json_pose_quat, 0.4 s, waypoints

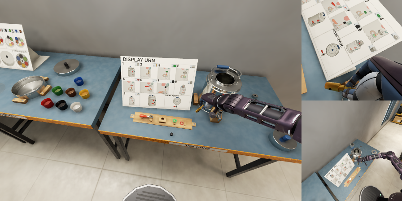R 577 -200 110, 16 -2 -99, 82 55 13, 0, tips 13 32 104, 14 46 106, 5 38 52, -9 36 47, -18 36 42. Base. Camera 126 9 673, 62 10 -78, 15 -99 0
{"arm": {"position": [0.577, -0.200, 0.110], "rotation": [0.076, 0.472, 0.877, 0.032], "gripper": 0.000, "thumb": [0.013, 0.032, 0.104], "index": [0.014, 0.046, 0.106], "middle": [0.005, 0.038, 0.052], "ring": [-0.009, 0.036, 0.047], "little": [-0.018, 0.036, 0.042]}, "base": [0.000, 0.000, 0.000]}

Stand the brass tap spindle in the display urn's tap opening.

{"arm": {"position": [0.573, -0.229, 0.135], "rotation": [0.194, 0.290, 0.937, 0.004], "thumb": [0.015, 0.051, 0.096], "index": [0.017, 0.026, 0.096], "ring": [-0.009, 0.036, 0.046]}}
